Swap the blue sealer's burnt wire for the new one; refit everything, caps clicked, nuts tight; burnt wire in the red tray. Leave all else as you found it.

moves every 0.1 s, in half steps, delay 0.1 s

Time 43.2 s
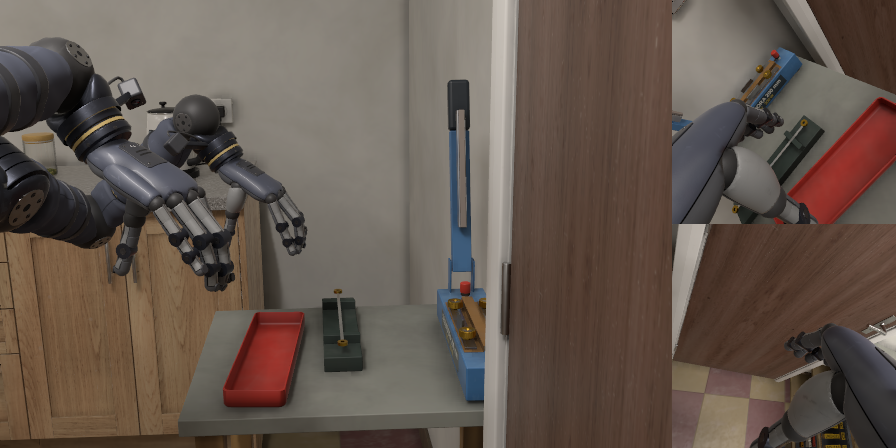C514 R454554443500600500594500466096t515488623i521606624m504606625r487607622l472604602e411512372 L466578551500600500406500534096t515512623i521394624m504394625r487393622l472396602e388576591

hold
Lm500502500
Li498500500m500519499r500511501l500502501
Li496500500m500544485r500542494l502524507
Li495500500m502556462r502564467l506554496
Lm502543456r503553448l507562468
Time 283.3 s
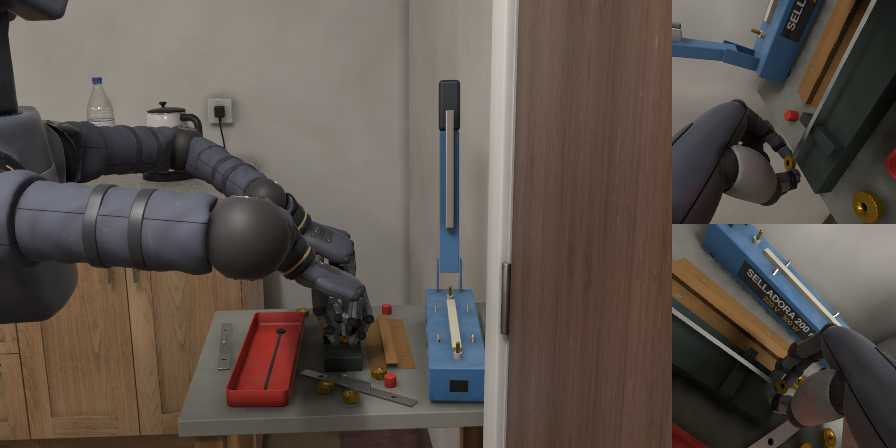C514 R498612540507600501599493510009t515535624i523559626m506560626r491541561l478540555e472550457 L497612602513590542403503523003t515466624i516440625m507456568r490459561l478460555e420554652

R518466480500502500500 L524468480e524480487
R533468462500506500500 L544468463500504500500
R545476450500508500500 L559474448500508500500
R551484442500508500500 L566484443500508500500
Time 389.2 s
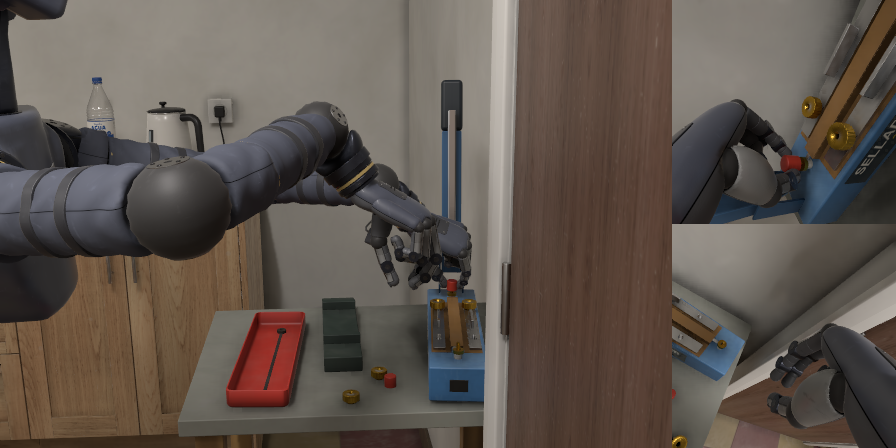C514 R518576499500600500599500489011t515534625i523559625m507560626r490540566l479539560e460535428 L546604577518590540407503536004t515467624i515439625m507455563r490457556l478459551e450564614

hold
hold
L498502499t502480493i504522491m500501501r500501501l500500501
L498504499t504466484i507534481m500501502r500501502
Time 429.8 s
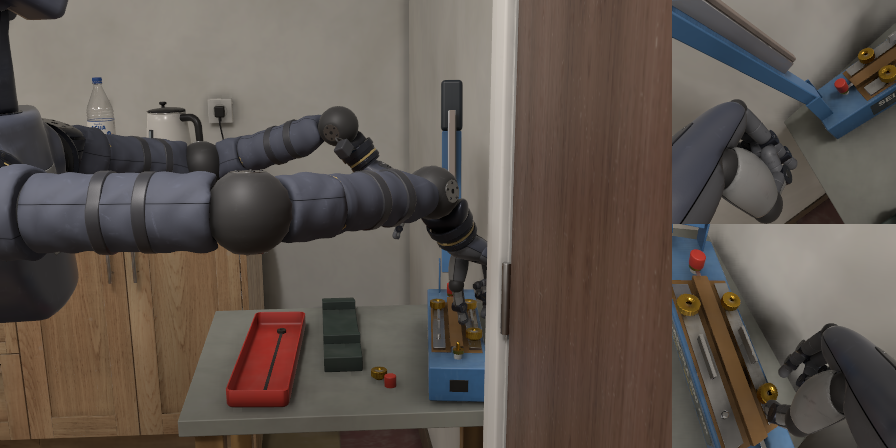C514 R548600530497600498584504554016t515525624i515569625m506544574r490540566l479539560e473544460 L525588605500600500401500512000t521456580i518453624m506457574r490460566l477462559e431561642

R498516499
R500526500
R500526500
R499518502
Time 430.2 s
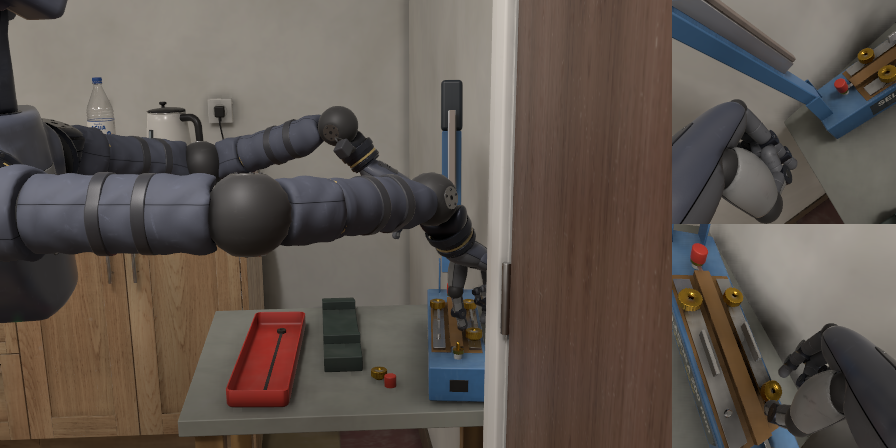C514 R547603529497600498584503554016t515525624i515569625m506544574r490540566l479539560e473545460 L525588605500600500401500512000t521456580i518453624m506457574r490460566l477462559e431561642

R500510500
hold
R498502499
hold
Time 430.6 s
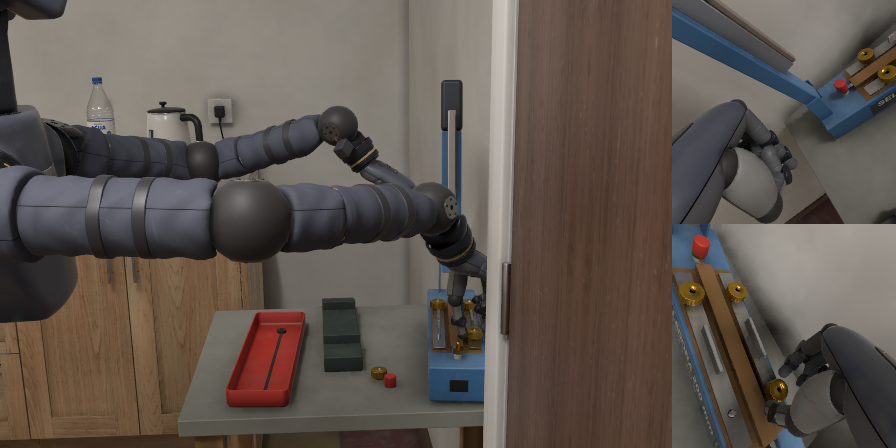C514 R547606530497600498584503554016t515525624i515569625m506544574r490540566l479539560e473546461 L524588605500600500401500512000t521456580i518453624m506457574r490460566l477462559e431561642

hold
Rt500503500i500497500
Rt500504500i500496500
R501504498t500504500i500496500
Rt500505500i500495500
Rt500505500i500495500
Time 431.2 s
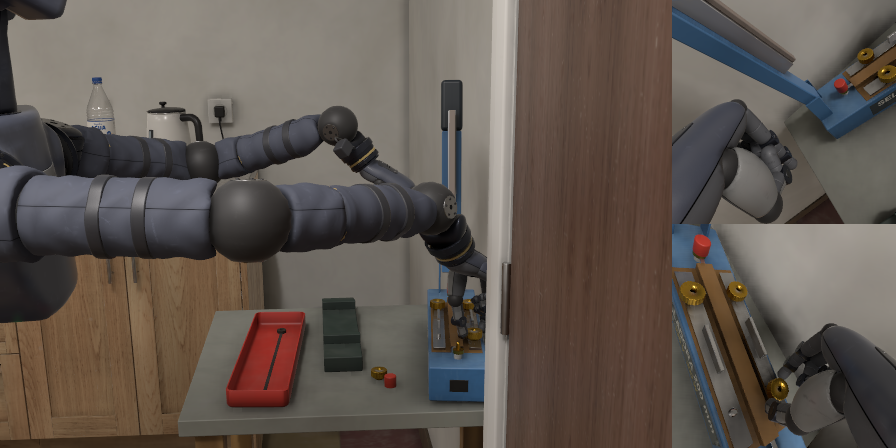C514 R547606529497600498584503554012t515528624i515566626m506544574r490540566l479539560e473546461 L524588605500600500401500512000t521456580i518453624m506457574r490460566l477462559e431561642

Rt500505500i499500500
Rt501513496i502487496m500500499r500500499l500501499
Rt503527489i505473488m500500497r500500497l501500497
Rt504536483i507464482
Rt504536482i507464481m500500497r500500497l501500497
R503504499500502500500t504537482i507464480m500500497r500500497l501500497
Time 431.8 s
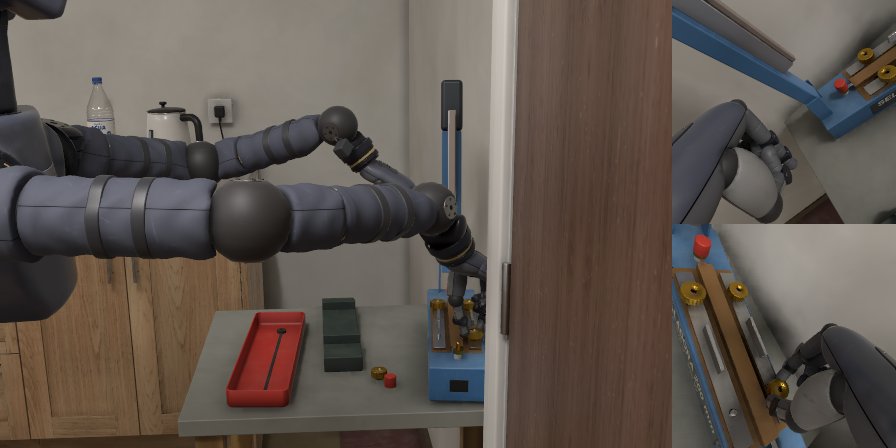C514 R547606530497600498584504554005t517532624i516562625m506544572r490540563l479539557e473546461 L524588605500600500401500512000t521456580i518453624m506457574r490460566l477462559e431561642

R503504493498528499500t502534483i507465481m500500497
R505510489498560499500t502530485i506470483m500500497r500500497l500500498e502500510 Le500500500
R505512489499578502500t502528486i506471485m500500497r500500497l500500498e502502525
R502512486499592502500t501525488i504475487m500500497l500500498e504496544 L503500495
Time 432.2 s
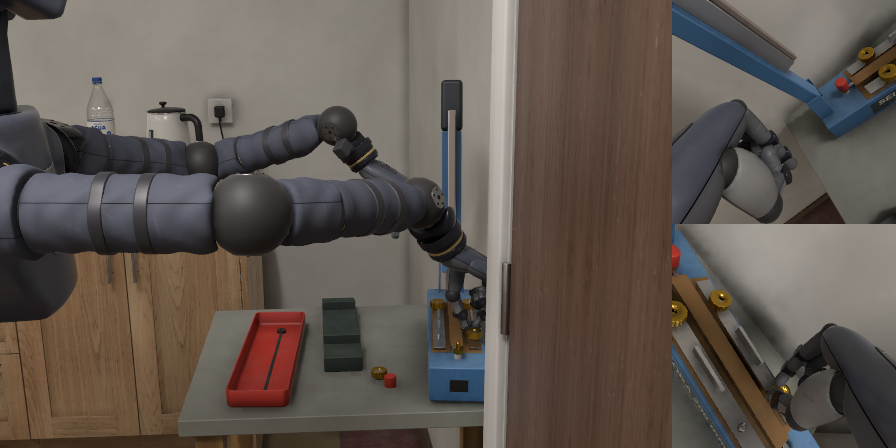C514 R547605531497600499593503535000t518538622i517556623m507544569r491540560l479539555e473545462 L524588605500600500401500512000t521456580i518453624m506457574r490460566l477462559e431561642

R500512485497600501500t501520491i504479490m500500497r499501498l500501498e504496568
R499512484497602501500t500514494i503484493m500500497r499501498e500504586 L501498498
R496512485497586501500t499508497i501490496m500500497l500501499e494512583
R493510486497548503500t499504499i500494498m500501498r500501499l500501499
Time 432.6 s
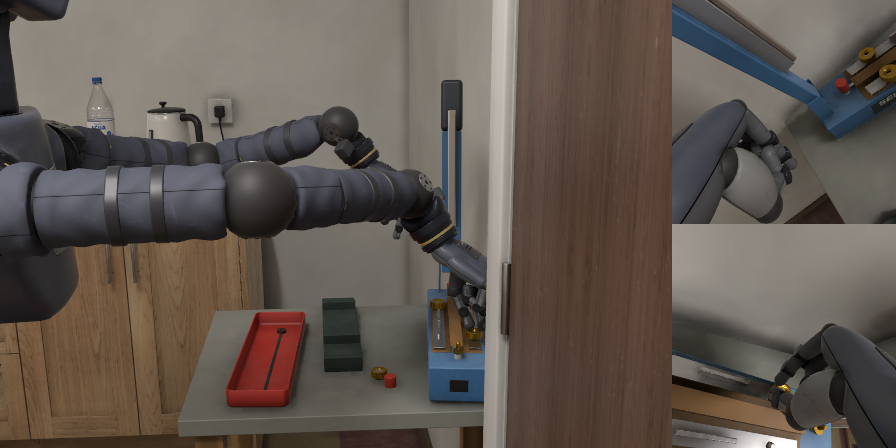C514 R548605531498600503591503459000t517538622i518557624m507544564r490541557l479540552e473544477 L525589605500600500401500512000t521456580i518453624m506457574r490460566l477462559e431561642

Rt499502499i498495498
R492512488t500505498i499492497r500502499l500501499 L497498497
Rt500508497i501489496l500501499
R492510490i501489496l500501500
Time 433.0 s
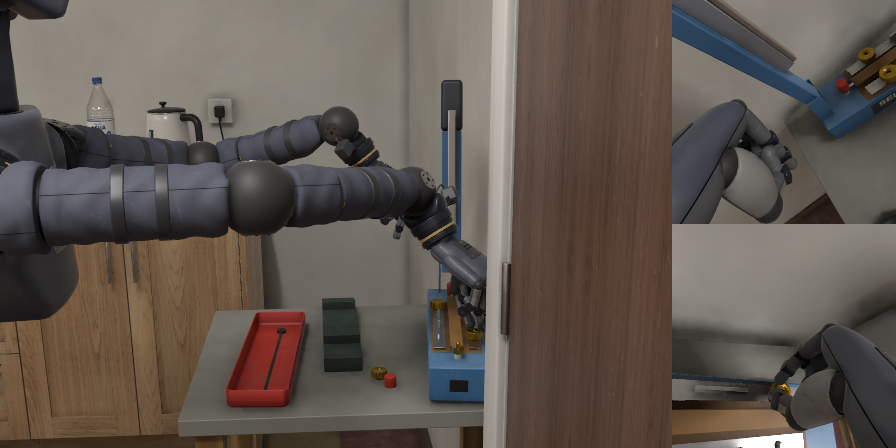C514 R548605531498600503585503448000t517538622i517558624m507545563r490542556l478541551e472545483 L525589605500600500401500512000t521456580i518453624m506457574r490460566l477462559e431561642

R492506490t499501500i500497499m500500502r500499502l500499501
R492504488t498491502i498506501m500498507r500498507l501498505
R492502488t498487502i498511501m500499507r500498506l501498507
R493504490499486502500t497485502i497512501m500500506l501499506
R497506497500446500500t498489501i498510501m500501504r500500502
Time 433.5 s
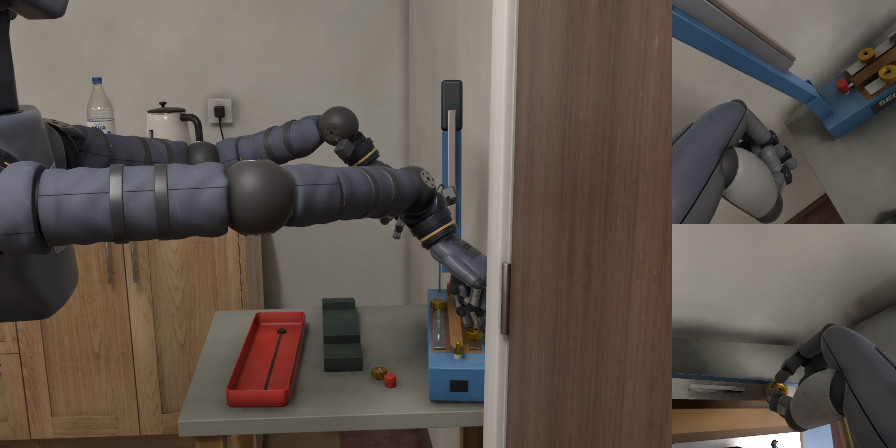C514 R548605530498600502585503447005t517533623i516562625m507544569r490541561l479540555e472545483 L525588605500600500401500512000t521456580i518453624m506457574r490460566l477462559e431561642

R502502501500414500500t499496500i499504500r500500502l500500502
R501500503502402501500t500501500i500499500m499500502r500500502 L500500500
R499498502502404501500r500500502
R500498500500412500500t500501500m500500501r500500502e497506454
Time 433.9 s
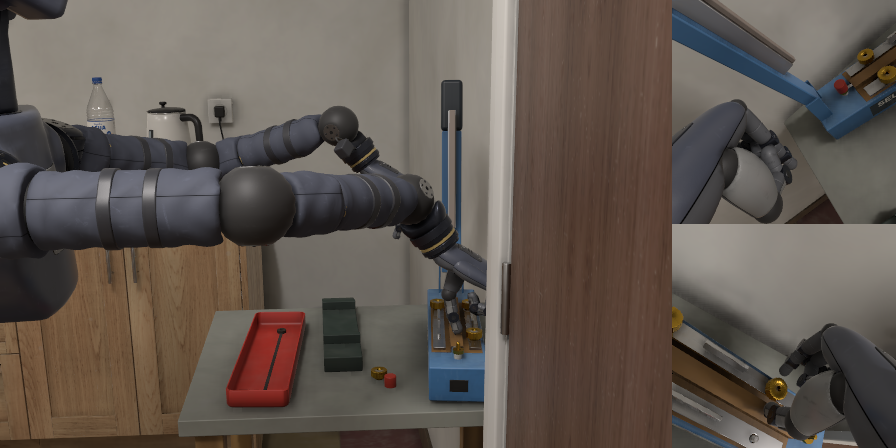C514 R547606530496600500600504500019t515523624i515571625m507544572r490541564l479539559e473544467 L525588605500600500401500512000t521456580i518453624m506457574r490460566l477462559e431561642

R500498500501420498500m500500501
R503500499503448499500
R501506498502480501500m500499501 L501500498
R500506500 L501500498
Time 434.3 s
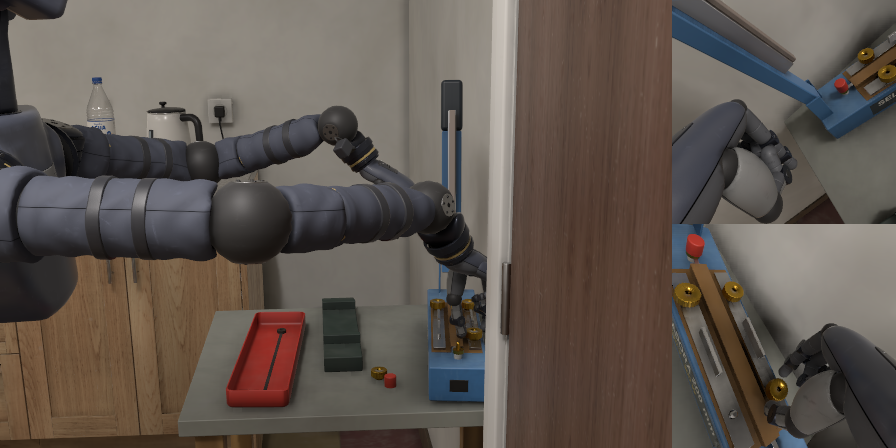C514 R547606529497600498585503553017t515525624i515569625m506544573r490541566l478539559e473547460 L524588605500600500401500512000t521456580i518453624m506457574r490460566l477462559e431561642

hold
hold
Rt500500501
Rt501501501i500498500
Rt500504500i500495500
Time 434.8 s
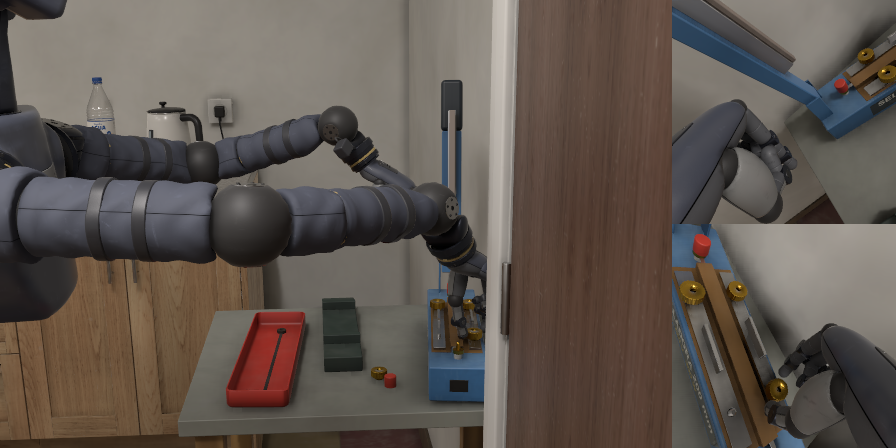C514 R548606529497600498584504555016t515525624i515569625m506543574r490541566l479539559e473547461 L525588605500600500401500512000t521456580i518453624m506457574r490460566l477462559e431561642

R500502500t500505500
Rt500506500i500495500
R502502501500502500500i500495500
R500502500500526500500i500497500
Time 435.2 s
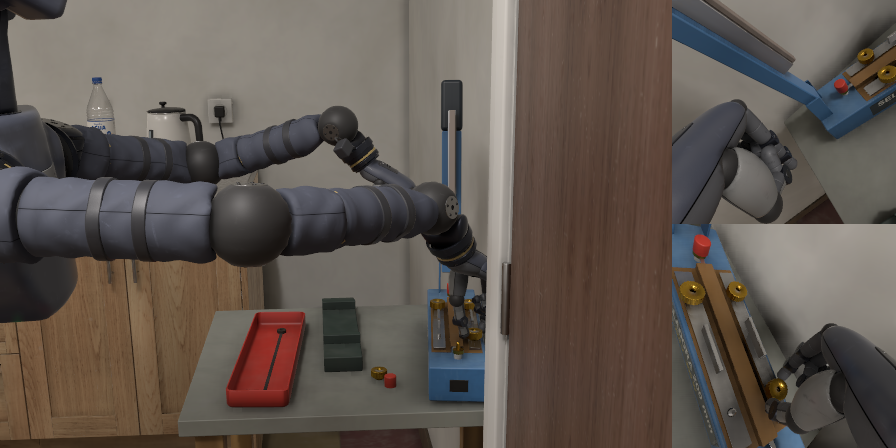C514 R547606529497600498584504555011t515528625i515565626m506543574r490541566l479539559e473547461 L525588605500600500401500512000t521456580i518453624m506457574r490460566l477462559e431561642

R500504500500558500500t501509498i501492498m500500499r500500499e502488514
R500504500498576499500t503517494i503484494m500500497r500500497l500500497
R500504500498588499500t505525491i504476490l501500497
R500502500498598499500t505523491m500500497r500500497
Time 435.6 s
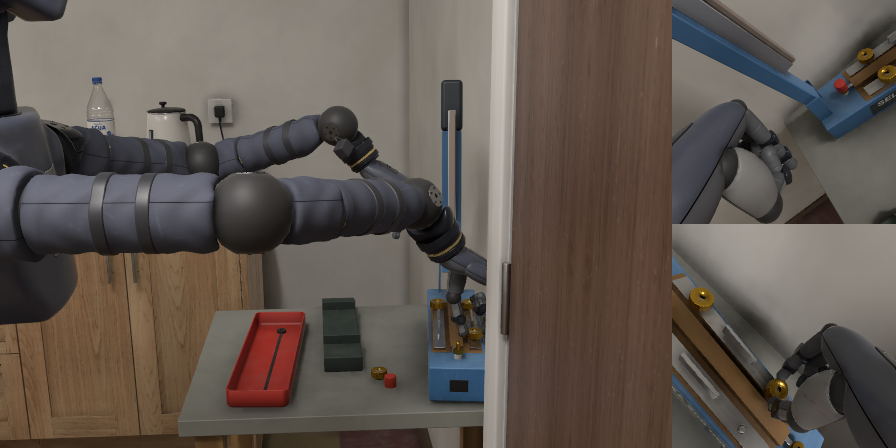C514 R547606530496600500599504514007t512531624i516563625m506543572r490541564l478539558e473545464 L525588605500600500401500512000t521456580i518453624m506457574r490460566l477462559e431561642

R500502500498600499500t507523492i503477491m500500497r500500497l501501498
R498502499498588499500t510523492m500500497l501500498
R496500498498552499500t513523492m500500497r500500497l500500498
Rt514523492m500500497r500500497l500500498
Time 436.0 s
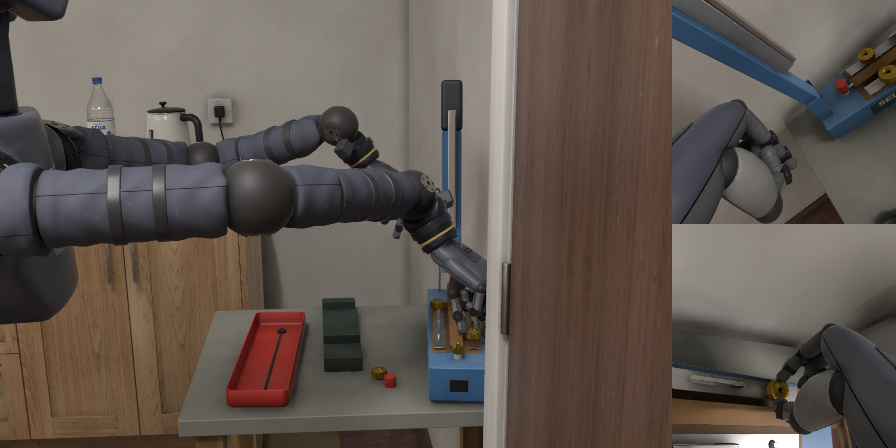C514 R548606530497600502587504450006t507532623i515562625m507543569r490540561l479540555e473544481 L525588605500600500401500512000t521456580i518453624m506457574r490460566l477462559e431561642

R496502498500504500500
Rt514523492m500500497r500501497l500501498
hold
Rt509516495i503485495r500500499
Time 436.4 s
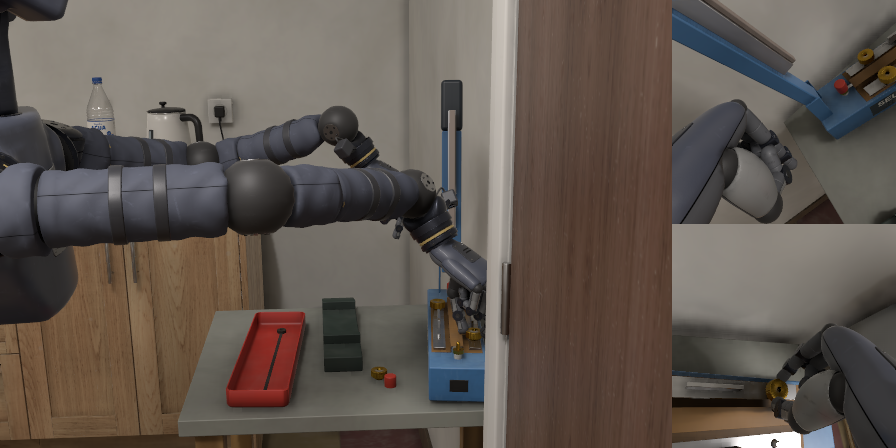C514 R548606529497600502585503447006t509532623i515562625m507544565r490541558l479540553e472545483 L525588605500600500401500512000t521456580i518453624m506457574r490460566l477462559e431561642

Rt502504499i500496499m500500501r500499501l500499501
Rt500499500i500501500m500500502
Rt500497500i499502500
Rt501496500i500503500
Rt501496500i500503500
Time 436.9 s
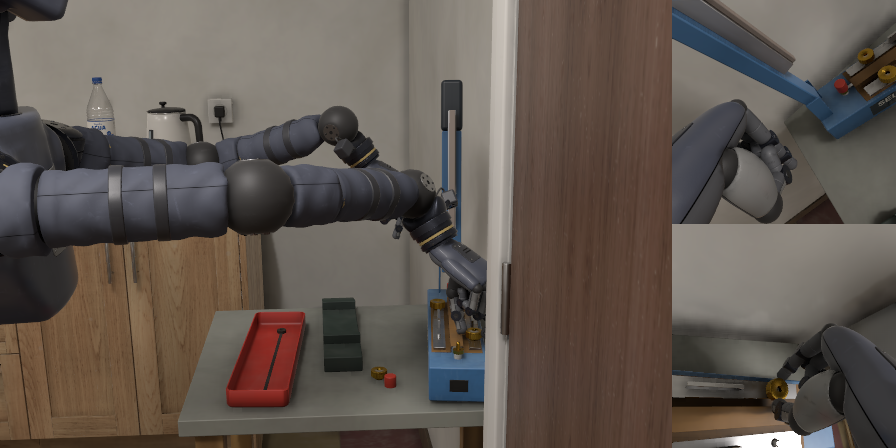C514 R548606529497600502585503447009t508530623i515565625m507543566r490540558l478540553e472545483 L525588605500600500401500512000t521456580i518453624m506457574r490460566l477462559e431561642

Rt501496500
Rt500496501
R499494502i500499500
R496476500499498497500t500497501
R486462498498492495500t502499500i500499500m500500502r500500502l500500501
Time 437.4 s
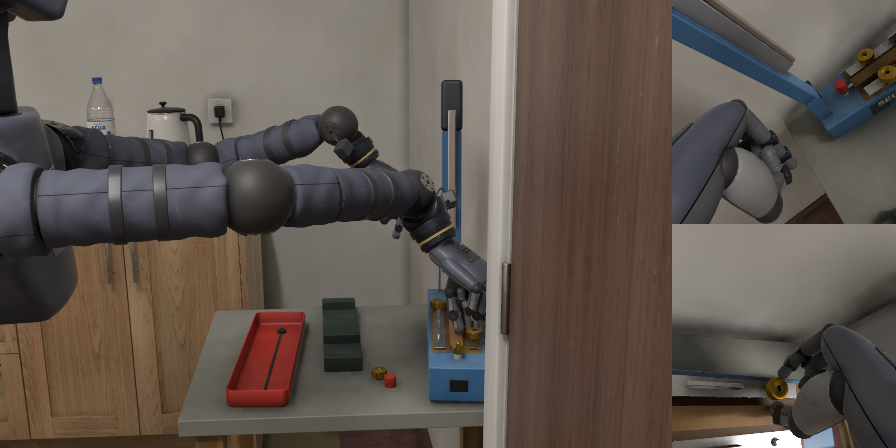C514 R547606530497600502585504447015t509526624i515567625m507544567r490540558l478540553e472544483 L525588605500600500401500512000t521456580i518453624m506457574r490460566l477462559e431561642

R463476494496480489500i499500500l501500502e505476436
R442494491494470484500t504500500i500501500m500500502r500500503l501500504e505484418
R434504489493466481500m500500502r500500504
R432516490493466481500t503500501i500501500m500500502r500500504l500500504
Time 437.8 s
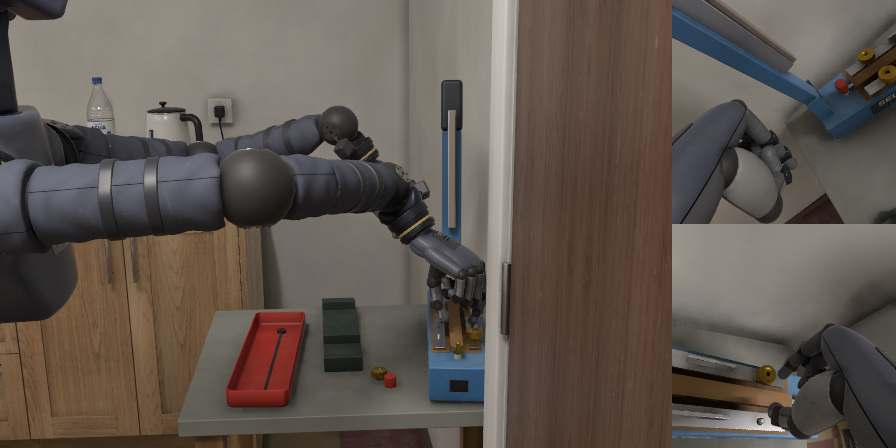C514 R540601529505600499591495459015t511525624i515567625m507543568r491540561l479540555e473539471 L525588605500600500401500512000t521456580i518453624m506457574r490460566l477462559e431561642

R438524496491470485500m500500502r499501503l500500502
R463528498495482491500t502501500m500500502r500500502l500500502
R487528500m499500502r500500502
R497522501m499500502
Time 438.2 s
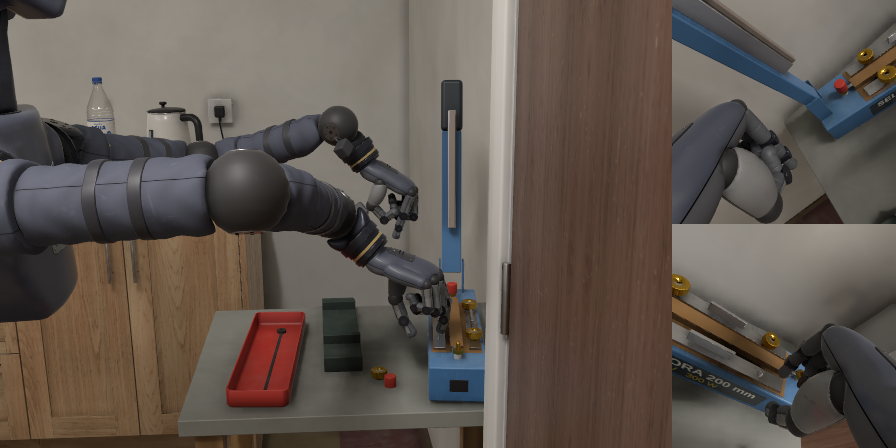C514 R529605527518598496596482479016t514525625i515568625m507543571r490540565l479540559e472539460 L524588605500600500401500512000t521456580i518453624m506457574r490460566l477462559e431561642

R502512501m500500502
R500508500m500500502
R498508499
Rm500501502
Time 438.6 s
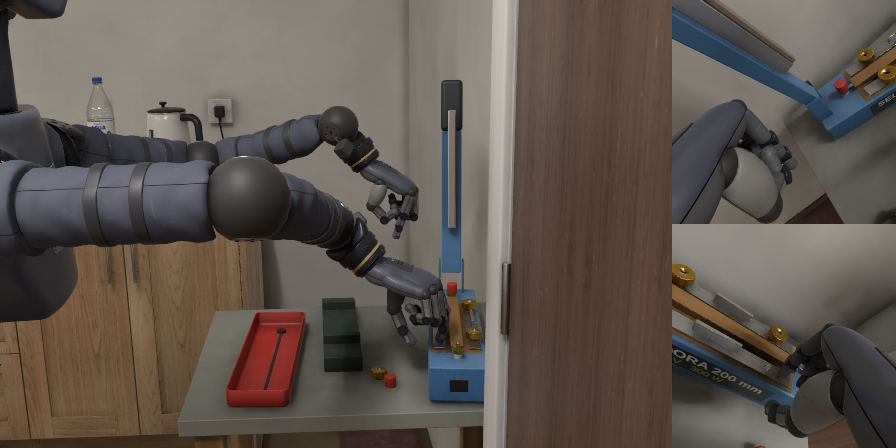C514 R529608527518598496596482479015t515526624i515568625m506543573r490540566l479540560e473540460 L525588605500600500401500512000t521456580i518453624m506457574r490460566l477462559e431561642

hold
R500504500
R500500500
R500490500
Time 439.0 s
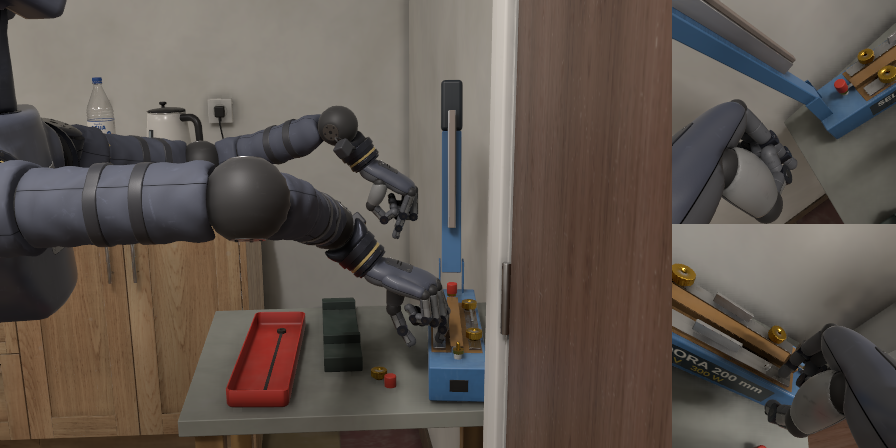C514 R529608527518598496596482480015t515526624i515568625m506544574r490540566l479540560e473540460 L525588605500600500401500512000t521456580i518453624m506457574r490460566l477462559e431561642

R500476500
R498466499
R498466499
R500480500
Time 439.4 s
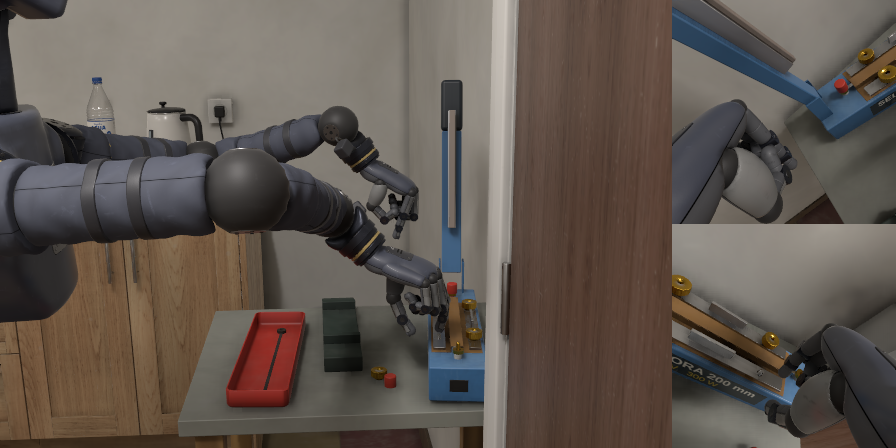C514 R528603527517598496596482479015t515526624i515568625m506544575r490540566l479540560e472538459 L525588605500600500401500512000t521456580i518453624m506457574r490460566l477462559e431561642

hold
hold
hold
R479512503500496504500t500497500i500502500
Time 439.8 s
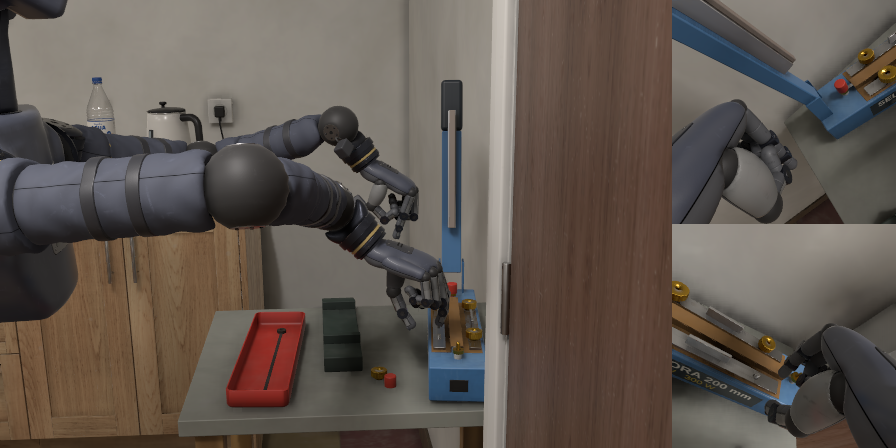C514 R529601527517598496596482479015t515526624i515568625m506544575r490540566l479540560e472537459 L525588605500600500401500512000t521456580i518453624m506457574r490460566l477462559e431561642

R456524508502492510500
R438536511504490515500
R428544513502490519500
R445546510502492514500
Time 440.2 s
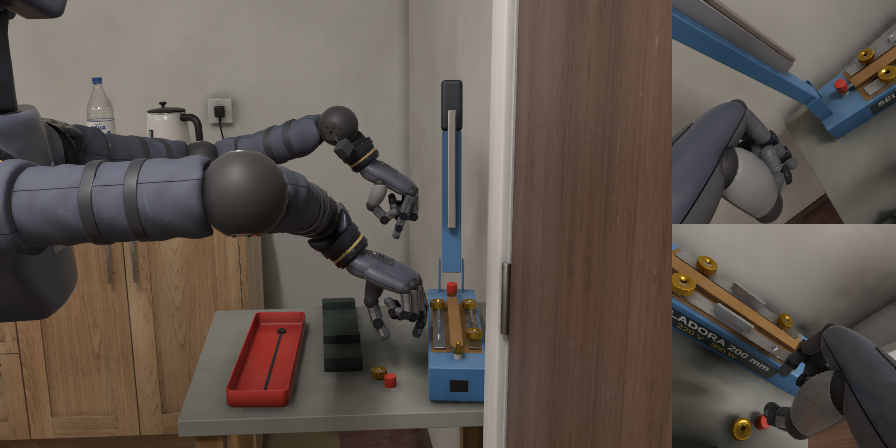C514 R518608529509600499598491485019t515523624i515570625m506544575r490540566l479540560e472538457 L525588605500600500401500512000t521456580i518453624m506457574r490460566l477462559e431561642

R469542505501494507500
R486526502
hold
hold
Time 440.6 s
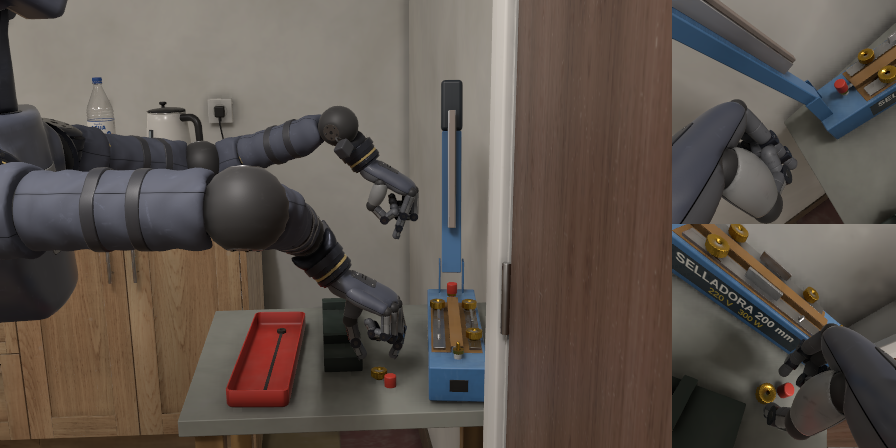C514 R511615530504600500599496489019t515523624i515570625m506544575r490540566l479540560e472542457 L525588605500600500401500512000t521456580i518453624m506457574r490460566l477462559e431561642

R499516502
R501534503499500502500
R499536502
R500526500
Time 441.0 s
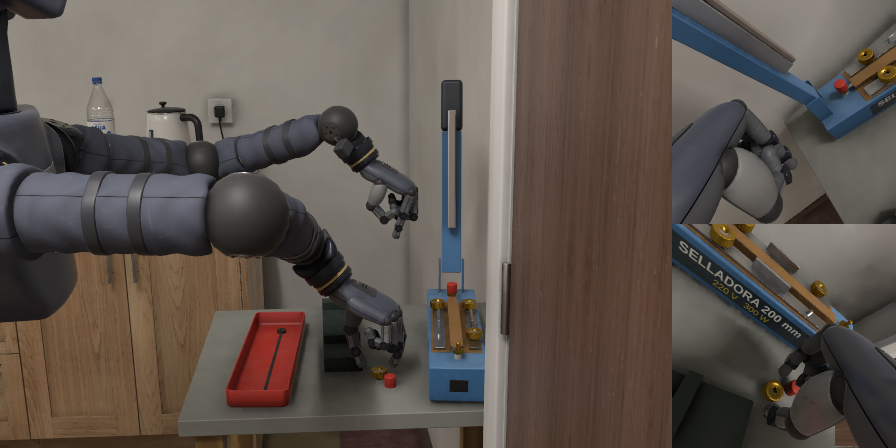C514 R511619531503600499599497489019t515523624i515570625m506544575r490540566l479540560e472544458 L525588605500600500401500512000t521456580i518453624m506457574r490460566l477462559e431561642

R500514500
hold
hold
hold
R502500496
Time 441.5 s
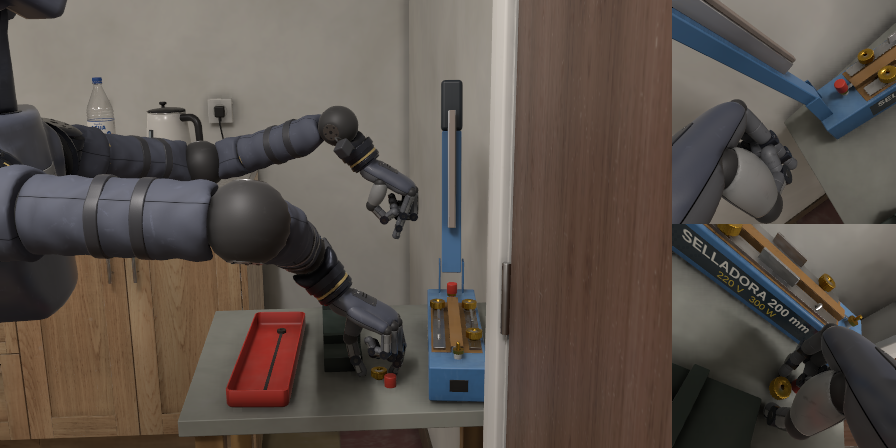C514 R511622531503600499599497489019t515523624i515570625m506544575r490540566l479540560e472546459 L525588605500600500401500512000t521456580i518453624m506457574r490460566l477462559e431561642

hold
hold
hold
Rt500505500i500495500
hold
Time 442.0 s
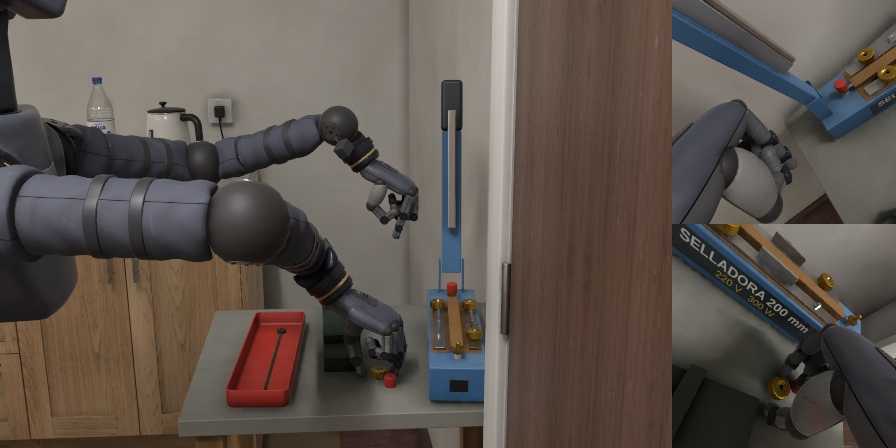C514 R511622530503600499599497489019t515523624i515570625m506544575r490540566l479540560e472546458 L525588605500600500401500512000t521456580i518453624m506457574r490460566l477462559e431561642

Ri500495500
Rt500504500i500495500
Rt500503500i500495500
Rt500503500i500494500
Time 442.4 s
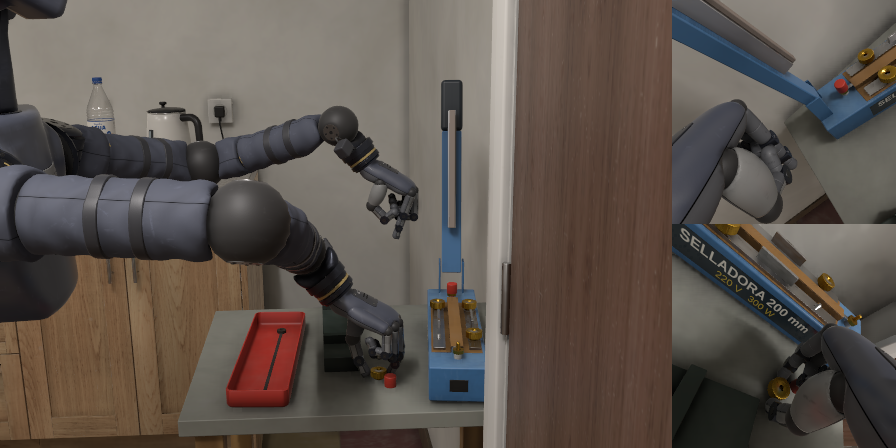C514 R511622530503600499599497489011t515528624i515565626m506544575r490540566l479540560e472546458 L525588605500600500401500512000t521456580i518453624m506457574r490460566l477462559e431561642

Rt500501500i500497499
Rt501507498i501492497m500500498r500500499l500500499
R501500498t501513497i502488496m500500497r500500497l500500497
Rt501515496i502487496
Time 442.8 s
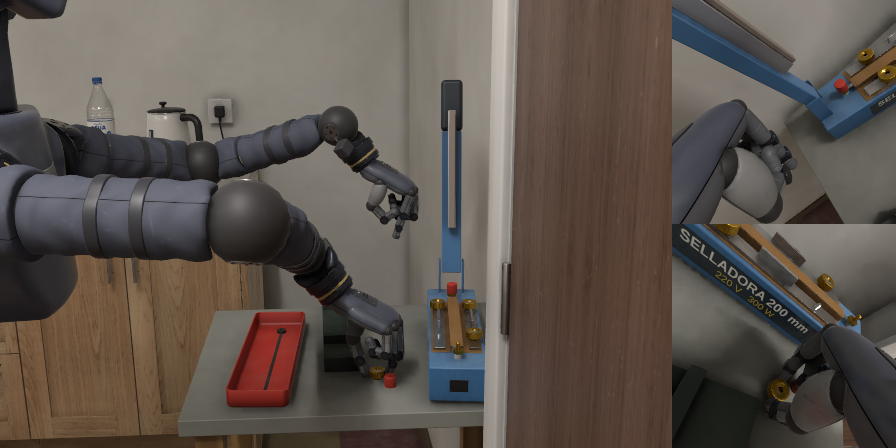C514 R511622530503600499599497489010t515528624i515562625m506544574r490540566l479540559e472546458 L525588605500600500401500512000t521456580i518453624m506457574r490460566l477462559e431561642

Rt501515496i502487496m500500497r500500497
Ri502486496m500500497r500500497l501501498
Rm500500497l501501498
Rm500500497r500500497l501501498
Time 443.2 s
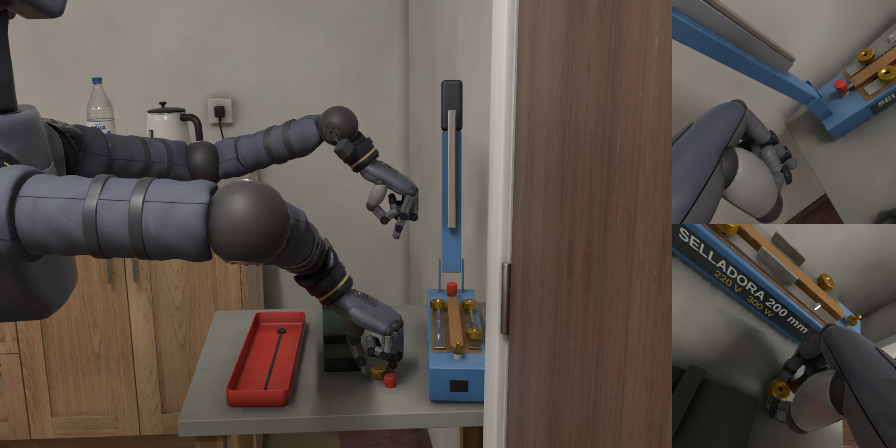C514 R512622530503600499599497489008t515530624i515561625m507544571r490540562l479540556e472546458 L525588605500600500401500512000t521456580i518453624m506457574r490460566l477462559e431561642

R498492499m500500497r500500497l500500498
R498478499
R500460500m500500497r500501497l500500498
R502440501500498500500
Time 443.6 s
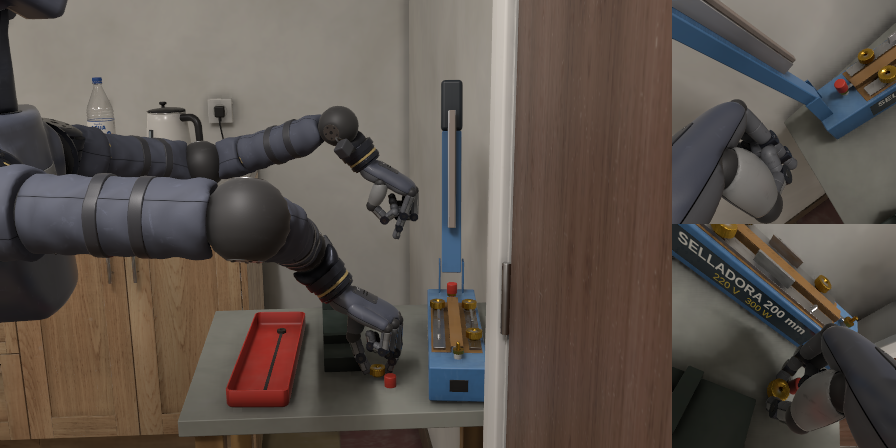C514 R511620530503600499599497489008t515529624i515561626m507544567r491540559l479540554e472545458 L525588605500600500401500512000t521456580i518453624m506457574r490460566l477462559e431561642

R520432500501482498500
R552436502501456498500m500500497r499501499l500501498
R574450501500436500500
R581468500501428498500
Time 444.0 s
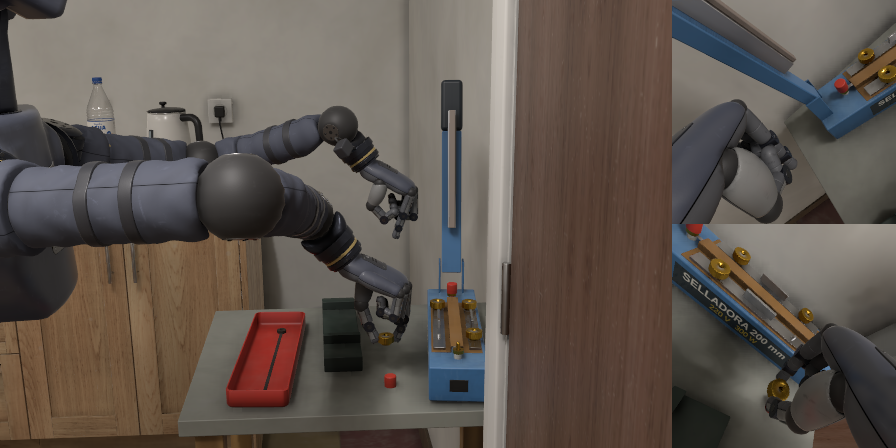C514 R517607531504600500600496505008t515529624i515561626m507545565r490541557l479541552e471538453 L524588605500600500401500512000t521456580i518453624m506457574r490460566l477462559e431561642

R574480501503434497500r500502499
R558488503503450497500
R537492502502470496500
R515496500501486498500
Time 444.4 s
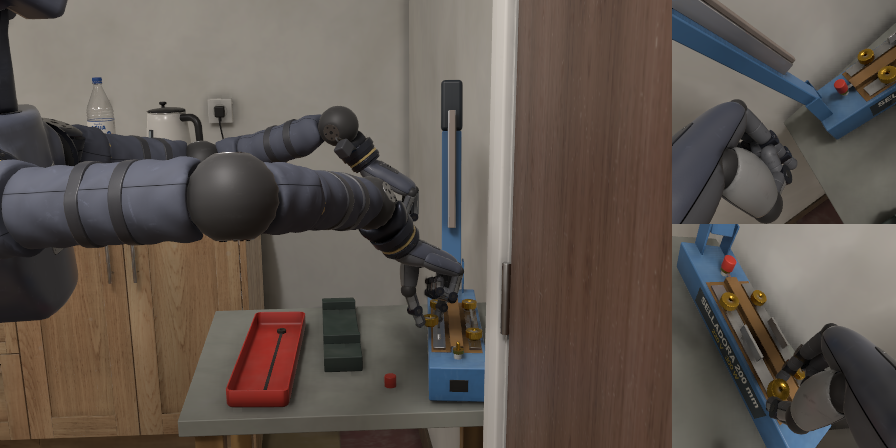C514 R532601531504600503587495550008t515529624i515561626m507545563r490543556l478542551e470537449 L525588605500600500401500512000t521456580i518453624m506457574r490460566l477462559e431561642

hold
hold
hold
hold
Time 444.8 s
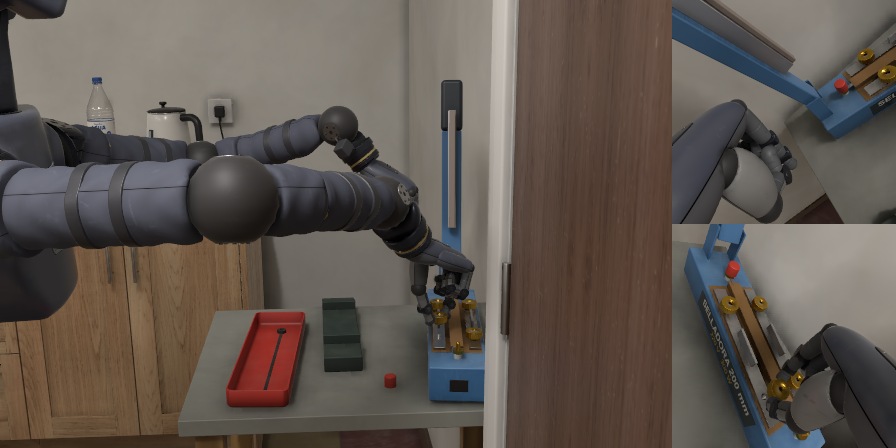C514 R534601531505600503583494555008t515529624i515561626m507545563r490543556l478542551e470538449 L525588605500600500401500512000t521456580i518453624m506457574r490460566l477462559e431561642

R498504499
R498510499500502500500
R501512498
R500512500
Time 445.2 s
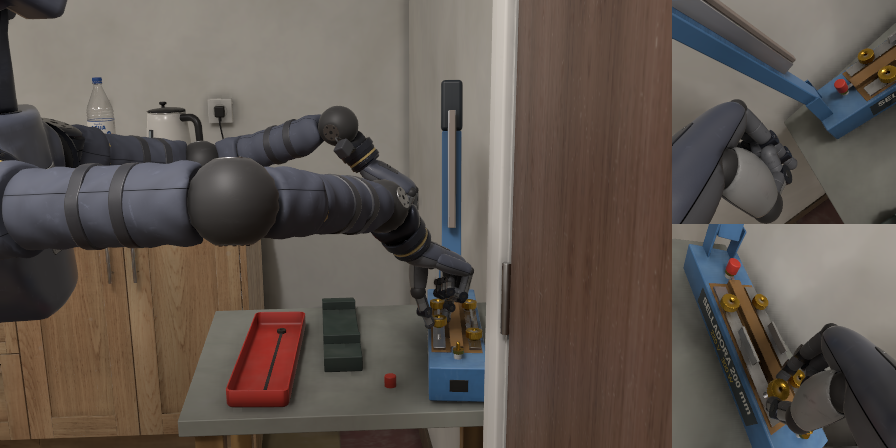C514 R534602531505600503584494554008t515529624i515561626m507545563r490543556l478542551e470538449 L525588605500600500401500512000t521456580i518453624m506457574r490460566l477462559e431561642

R500512500
R500512500
R500512500
R498514499
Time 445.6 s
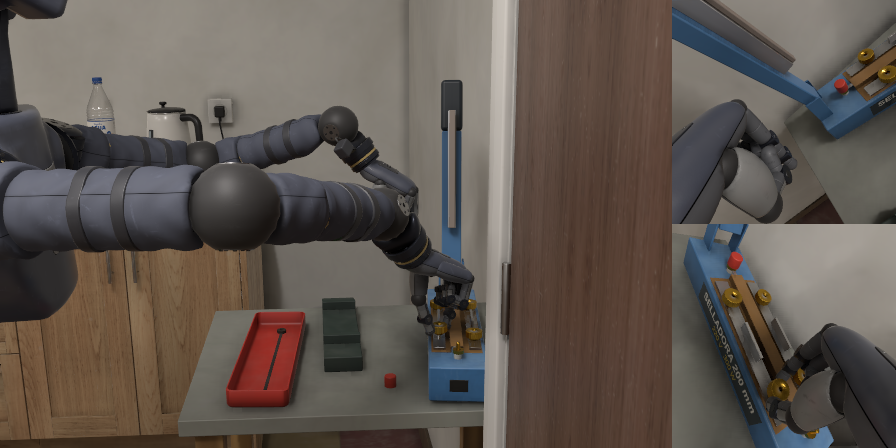C514 R535605531505600503584494554008t515529624i515561626m507545563r490543556l478542551e470540449 L525588605500600500401500512000t521456580i518453624m506457574r490460566l477462559e431561642

hold
R498504499
hold
hold
R500506500500536500500t502516495i503483494e504522511
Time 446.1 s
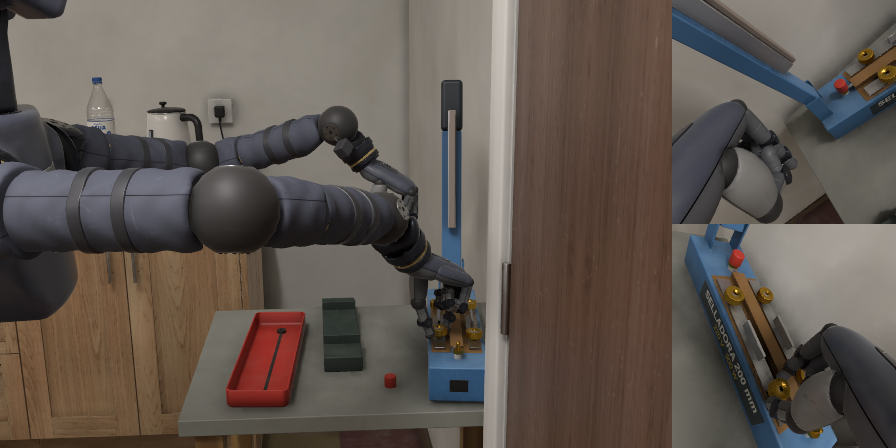C514 R534606531505600503584494554008t515530624i515562626m507545563r490543556l478542551e470541449 L525588605500600500401500512000t521456580i518453624m506457574r490460566l477462559e431561642

R500504500500576500500t502519494i503480493e508526530
R500504500500594500500t503519494m500501500
R500504500498600499500i503480492
R501504498497604501500
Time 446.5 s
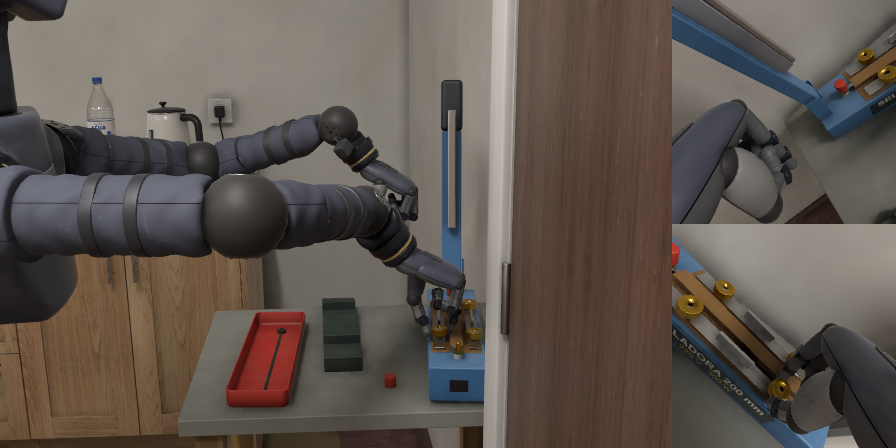C514 R535606531506600501600494503008t513530624i515561626m507545563r490543556l478542551e472544456 L525588605500600500401500512000t521456580i518453624m506457574r490460566l477462559e431561642

R501504498497606501500
R498500499497602501500
R498496499500596500500
R498494499500574500500e485522590
